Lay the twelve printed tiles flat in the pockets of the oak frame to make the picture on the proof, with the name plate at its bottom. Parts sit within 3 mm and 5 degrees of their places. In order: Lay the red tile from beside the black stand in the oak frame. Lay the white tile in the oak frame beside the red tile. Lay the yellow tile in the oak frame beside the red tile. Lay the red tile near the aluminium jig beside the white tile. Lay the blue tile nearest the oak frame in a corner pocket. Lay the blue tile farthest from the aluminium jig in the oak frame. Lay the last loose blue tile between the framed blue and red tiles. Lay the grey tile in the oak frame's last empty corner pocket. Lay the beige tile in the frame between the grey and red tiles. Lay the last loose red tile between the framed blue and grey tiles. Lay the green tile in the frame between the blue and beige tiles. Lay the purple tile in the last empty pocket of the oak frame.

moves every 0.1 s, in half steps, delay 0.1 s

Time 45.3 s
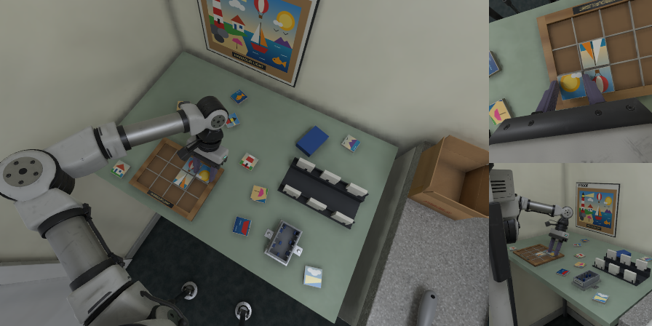C569 R467674306479590462413500549051e406600279

hold
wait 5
R500486500500500500508
R502472501
R509464497499490502500
R519466494497476501500
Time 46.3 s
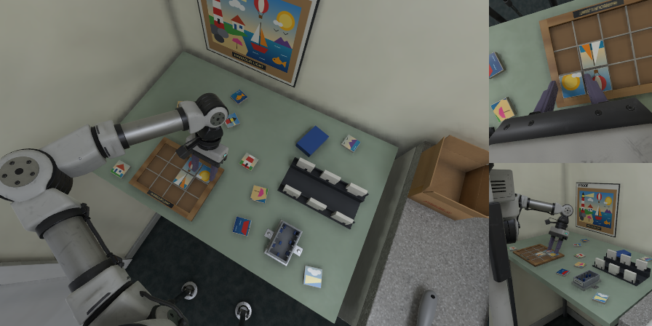C569 R467670306480590461411500546051e406598279

R535472491495460503500
R546480488495446503500
R553486486493440502500
R551492485494438500500e497498497
R546498488494446498500
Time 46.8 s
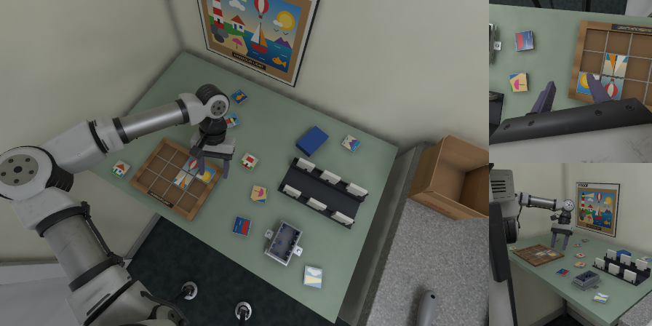C569 R479665303498588452400500503059e407597280

R537504491496456499500
R525510494496470499500
R516512497498480499500
R507508498
hold
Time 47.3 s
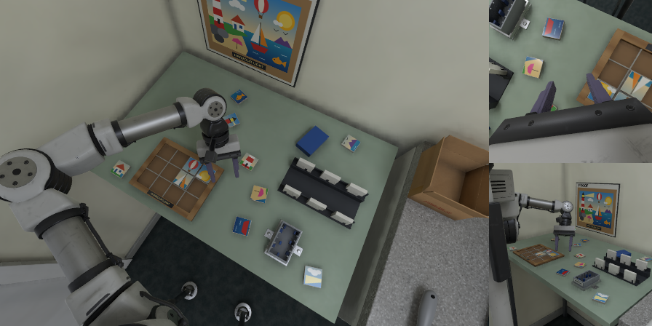C569 R485667302511586451402500478059e406598279

R500502500500500500500
hold
R500500500 B499501500
B492505500
B480512500
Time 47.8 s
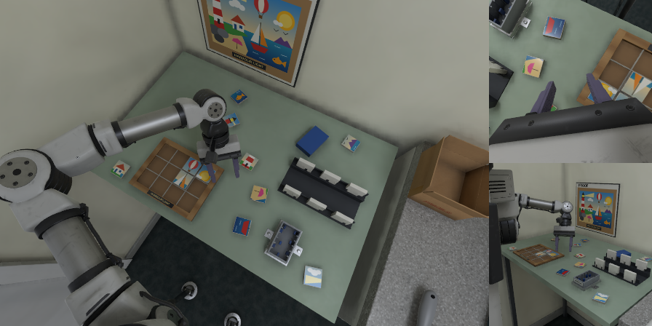C569 R484667301511586451402500478059e405598278

B466520500
B455526500
B450528499
B451528499
B457525500
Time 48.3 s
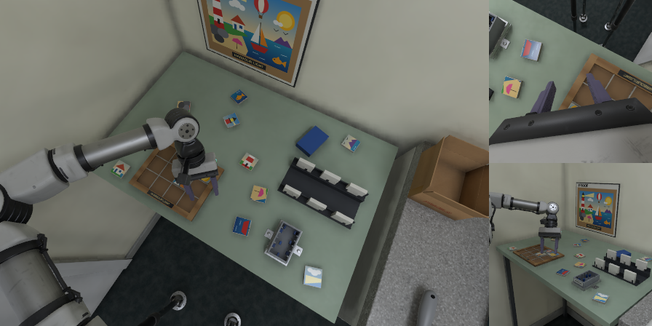C569 R468667286511586451402500478059e391598265

B467519500
B482511500
hold
hold
hold
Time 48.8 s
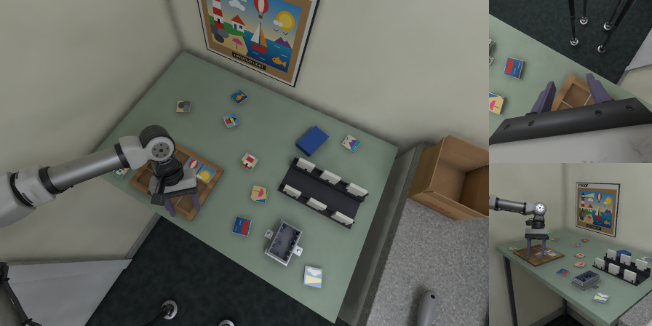C569 R458667277511586451402500478059e379598255

hold
hold
hold
hold
hold
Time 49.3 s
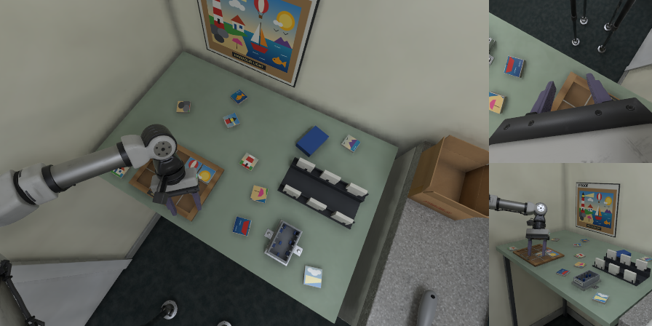C569 R458667277511586451402500478059e379598255

R509486497500494500500
R521474494498484499500
R542472489496468499500
R559480486496452499500
R573488482494442498500
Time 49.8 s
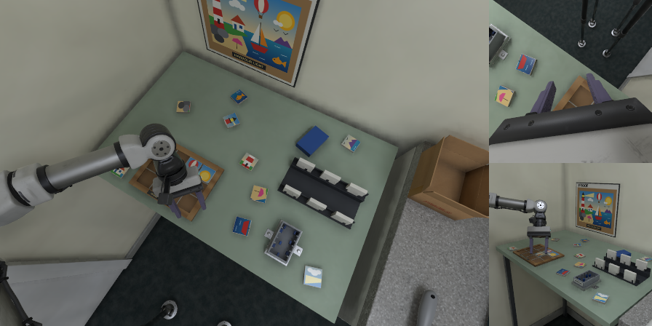C569 R466662275522586453409500458059e379596254

R578496482495438496500
R578504482495438496500e496486492
R578510482496438494500e500480494
R578516482496438494500
R575522483497440495500
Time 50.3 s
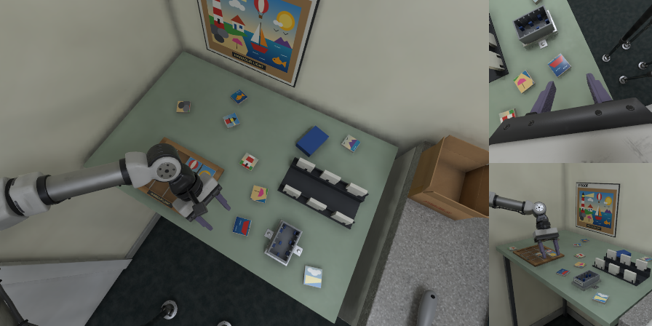C569 R486663271546583468444499417059e379592253

R566526484499446496500
R554528489499456496500
R537528491499470496500
R520526496499482497500
R509516499501492498500
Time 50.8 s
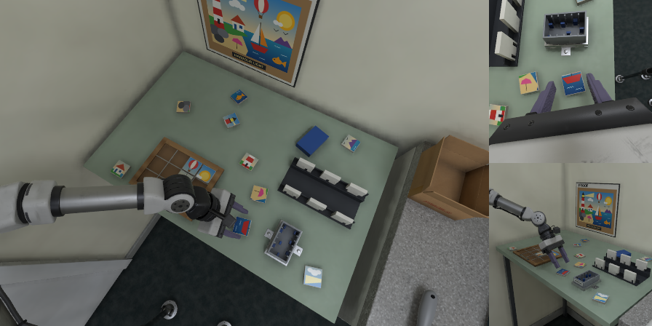C569 R498670268557581484474499403059e385585255

hold
hold
hold
hold
R501512498500498500500
R504522495
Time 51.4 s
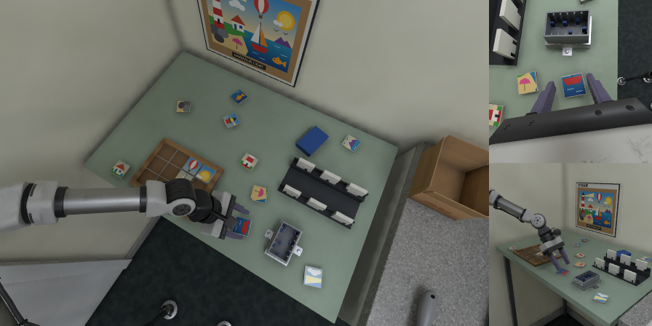C569 R498671268558580485476500403059e386585255

R504526495
R503522499
R500516500
R500510500
hold
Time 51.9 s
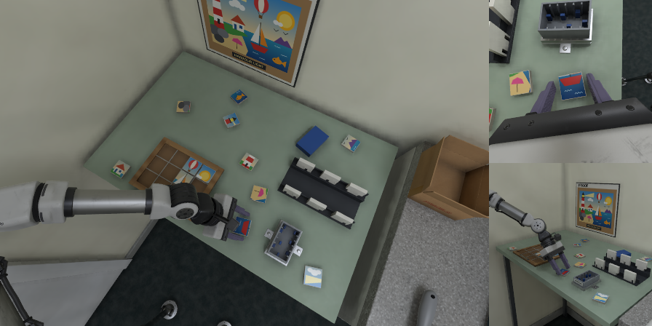C569 R499676267558580486476500403059e387587257

R500502500
R500500500500500500476
hold
hold
hold
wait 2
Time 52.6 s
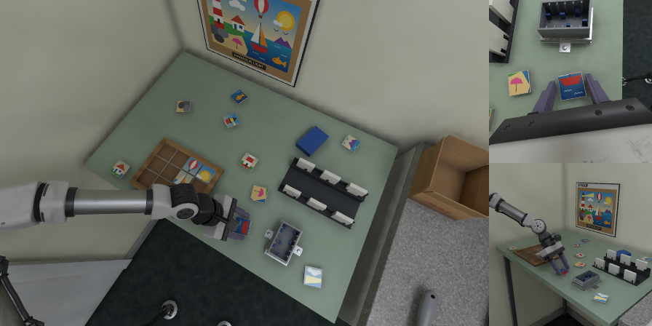C569 R499676267558580486476500403048e387587257

hold
hold
R493486502500496500500
R485472508500488500500e480484478
R465464518500474500500e457482458
R447466527500462500500e443484443
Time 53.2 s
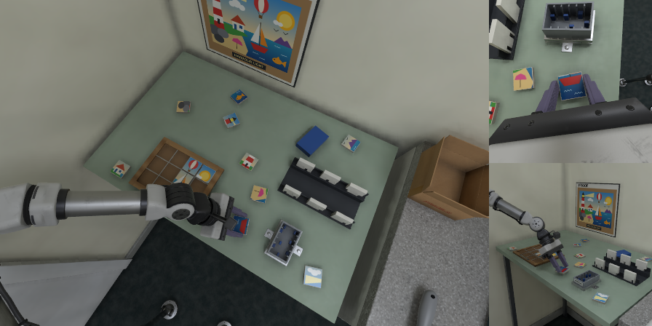C569 R495672269559580491485500401046e383584253

R432470532500454500500e438482433
R430476533500450500500e441484432
R427482535500448500500e447486432
R427488537500446500500e453494434
R424490538500446500500e454508436
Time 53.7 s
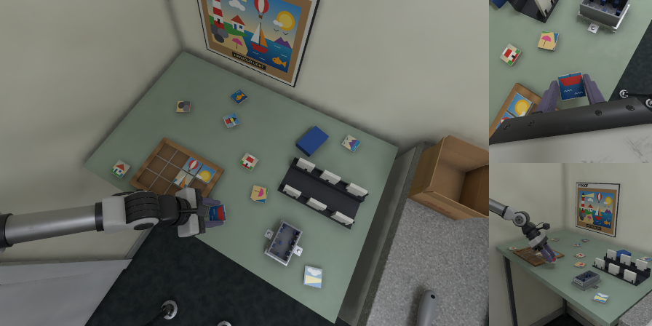C569 R477666278557580517528500404046e369580236

R425494536500446500500e451528439
R425496536500446500500e453538444
R424498538500446500500e464528450
R424502538499446502500e473516460
R425506534499448502500
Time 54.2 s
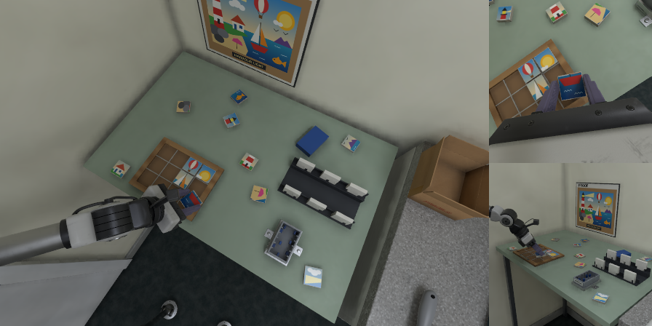C569 R458665287543580541569500428046e358587222

R435512531500454500500
R446514524500462500500
R463518517502474501500
R480518510502486501500
R492512504500494500500
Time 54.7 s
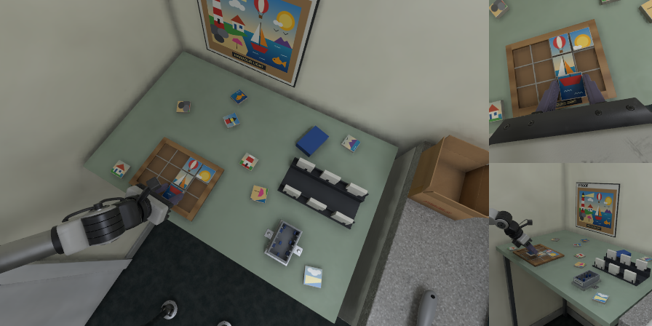C569 R446669292530580552587500450046e355594218

hold
hold
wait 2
R497508503
R494516506
R494522506
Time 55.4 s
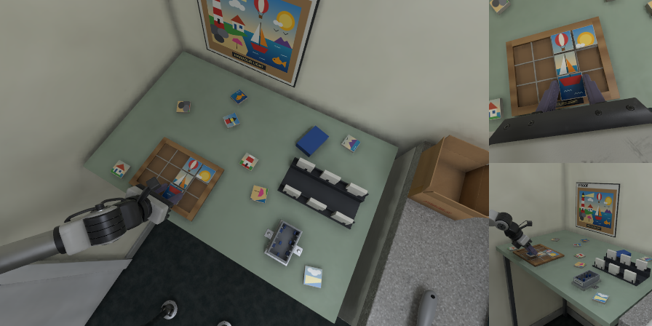C569 R445670293529580552587500451046e354595218

R497520503
R500516500
R500510500500498500500
hold
hold
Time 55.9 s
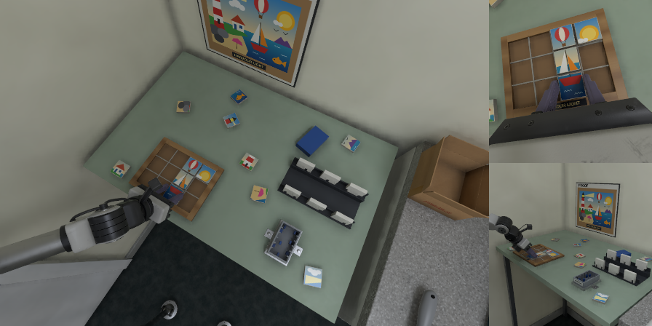C569 R444674294529580552588500452046e354599219

hold
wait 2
R500500500499500502515
R500500500499500502505
hold
hold
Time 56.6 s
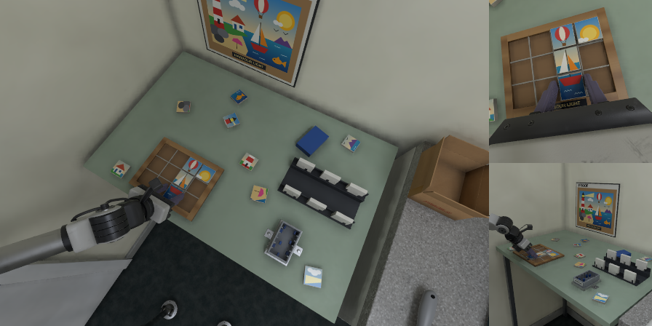C569 R444674294528581552588500452060e354598219

hold
hold
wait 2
R500486500500500500508e501482496
R501472503e505472497
R511464516503506499500e514466509
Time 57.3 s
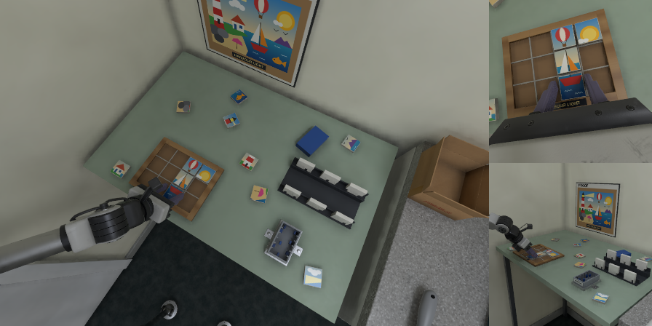C569 R444672294528581552588500452051e355595219

R526466536503512499500
R546470566503520499500
R561476588503526499500
R570484601503528497500
R571490602504530495500
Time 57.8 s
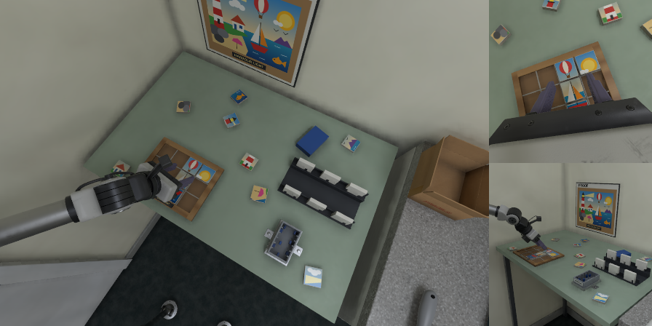C569 R456665311538579548578500437059e363591234

R571496602504530495500
R570498601503530497500
R570500601503530497500
R570504601504530495500
R570508601504528495500
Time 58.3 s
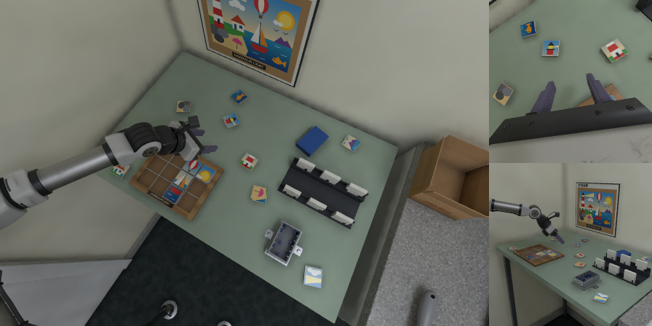C569 R474664337552577537558500419059e378603255

R567512596503528497500
R560514585503524497500
R549518569503520497500
R530520548503514499500
R518520529503508499500
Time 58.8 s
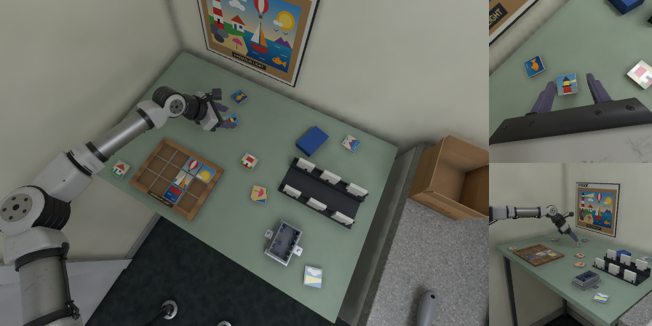C569 R488668357561575527541500409059e398618269

R506512513
hold
R500500500500500500500
hold
hold
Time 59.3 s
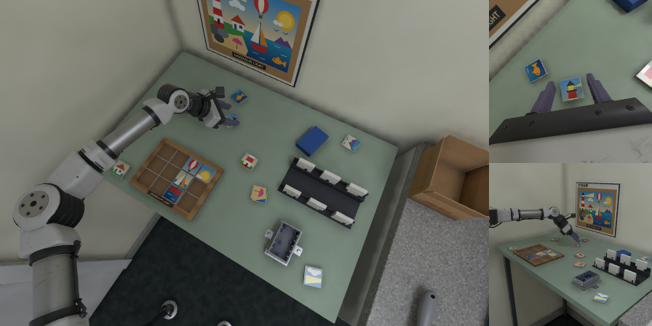C569 R489670358562574527540500408059e400620269

hold
R497514503
R494528506500498500500
R496534505
R499526502
R500518500
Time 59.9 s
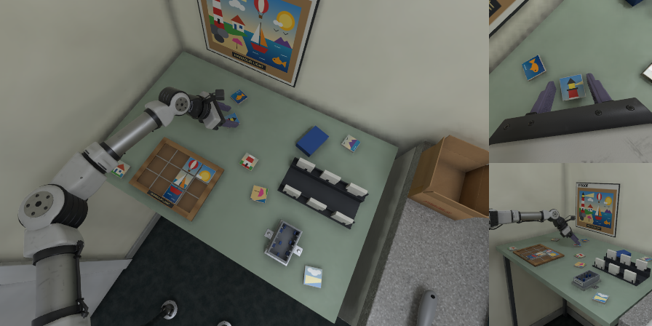C569 R488675359561574527540500409059e401623269

R497512501
hold
R500502500
hold
R500500500500500500476
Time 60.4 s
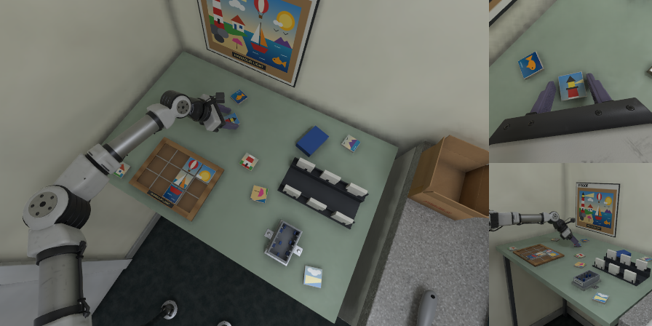C569 R488677359561574527540500409059e401624269

hold
hold
hold
hold
hold
hold
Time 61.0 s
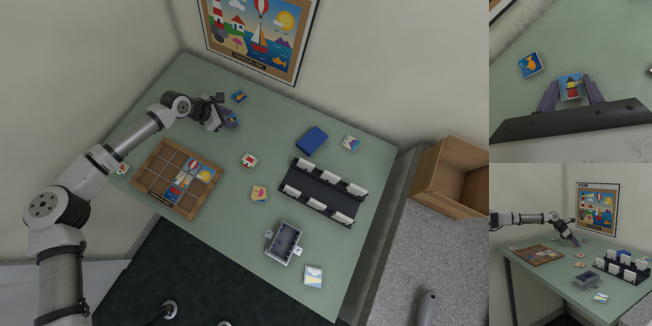C569 R488677359561574527540500409046e401624269

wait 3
R491484495500496500500
R479468487500492500500
R450456473500484500500
R422458457500474500500
R402466446500468500500
R398476441498466499500
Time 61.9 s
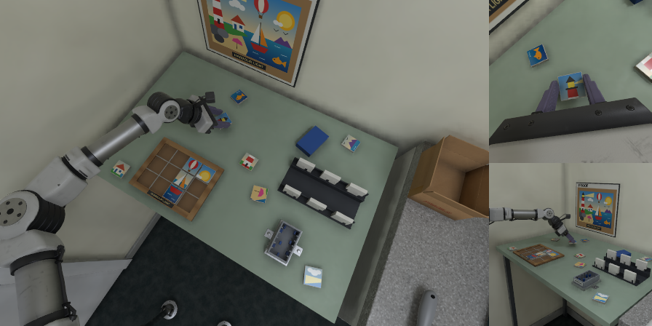C569 R476668353557574536553501415046e384612260

R396486440497464501500
R393492441497464501500
R393498441500464500500
R395504442500464500500
R408512448500468500500
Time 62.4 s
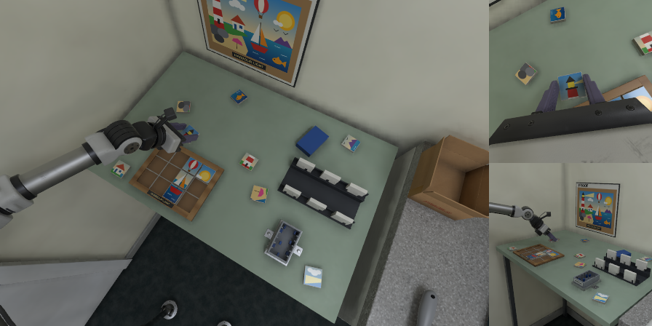C569 R449665337543574552577500436046e366596239

R423518458498474499500
R448522472498482499500
R472522484500490500500
R489514494499496502500
R496506499
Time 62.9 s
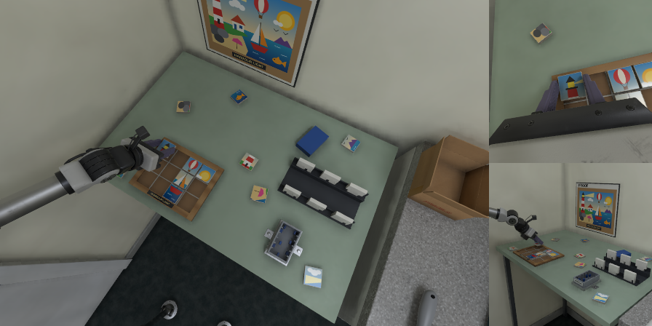C569 R435670329533574558587500450046e360596230

hold
hold
hold
R500506500
R498512499500498500500
R498516499
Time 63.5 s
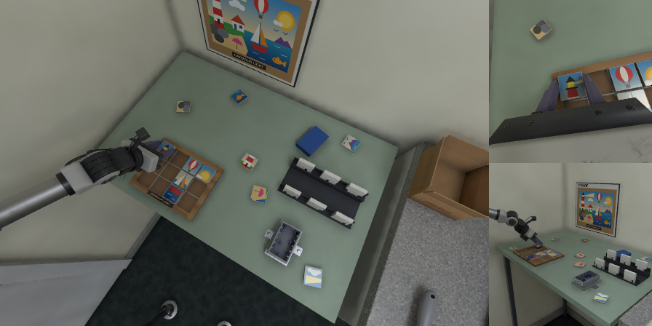C569 R434671329533575558587500451046e360597231

R499516497
R501514498
R500508500
hold
hold
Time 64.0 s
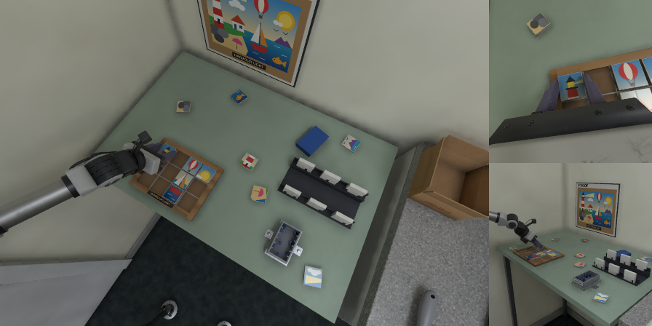C569 R434674329532575558587500451046e360599231

hold
hold
hold
R500500500500500500515
R500500500500500500505
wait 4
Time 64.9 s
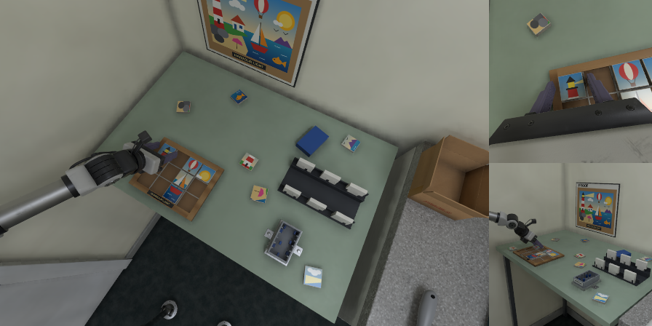C569 R434674329532575558587500451054e360599231

hold
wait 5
R500486500500500500508
R503472503
R516464514500502500500
R534466530501506498500
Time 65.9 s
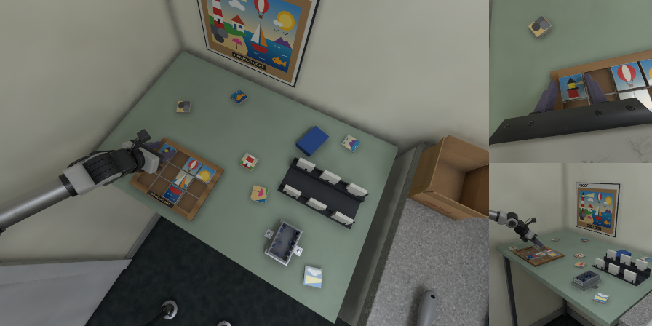C569 R435671329532575558587500451051e360596231

R559470556503510499500
R580476575502514501500
R596484585500516500500
R597490587501516498500
R597494589503516499500
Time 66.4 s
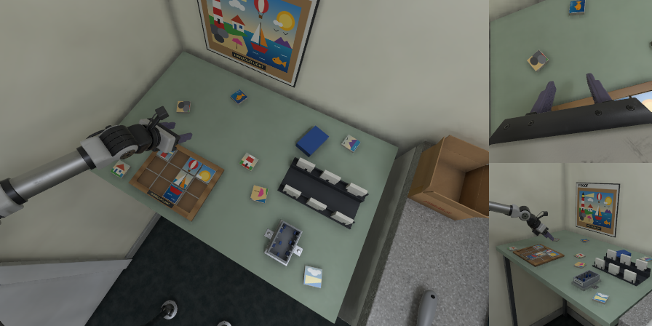C569 R453665346539574555582500442059e374599250

R595498589503516499500
R597502587503516499500
R595504587503516499500
R595508587503516499500
R592510585503514499500
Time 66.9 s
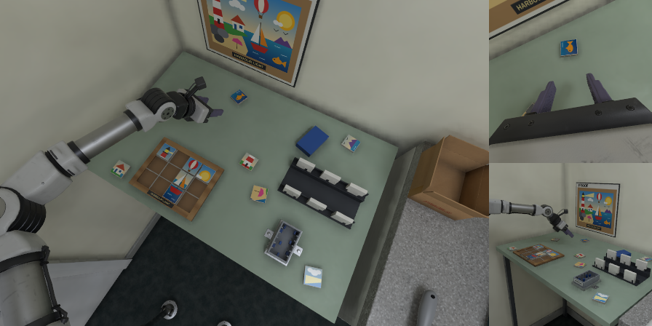C569 R477665368547573549572499431059e399611269

R580514575503512499500
R564518561503510499500
R540520539
R522518522502502501500
R507510511
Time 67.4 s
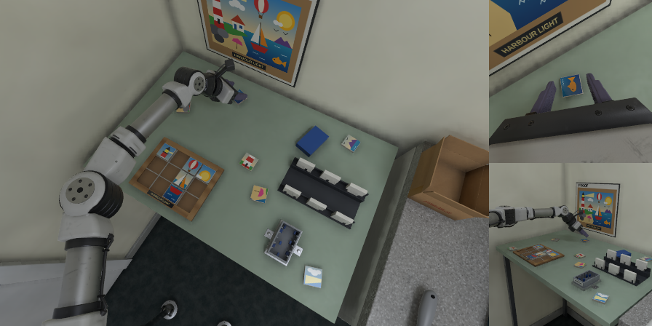C569 R494669383552572545566499425059e424620276

hold
R499502502
hold
hold
hold
R497514501
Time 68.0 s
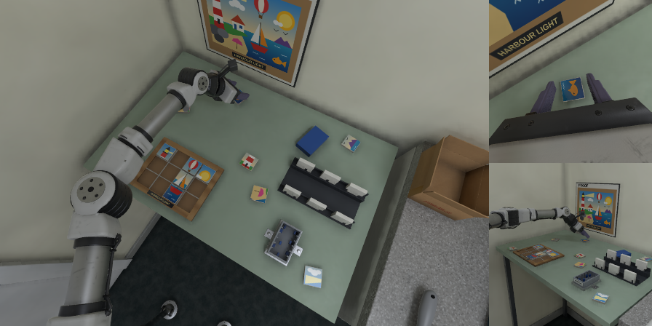C569 R494670384552572545566500425059e425620276

R495526503
R495532503
R497524503
R499518502
R500512500
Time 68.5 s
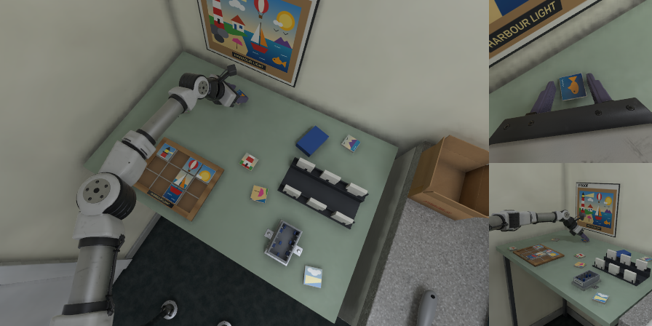C569 R493676385552572545566500425059e426624276

hold
hold
hold
R500500500500500500476
hold
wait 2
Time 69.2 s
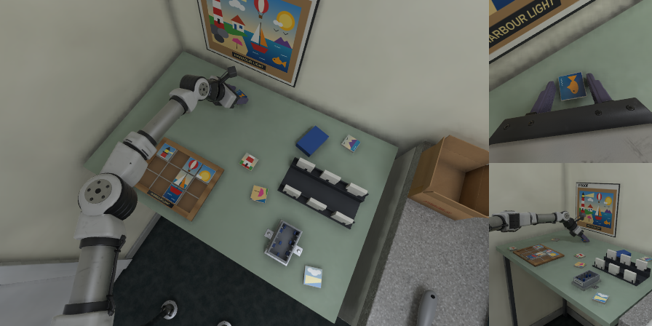C569 R493677385552572545566500425058e426624276

hold
hold
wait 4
R496484492500504500500
R491468478500508500500
R479456449500518500500
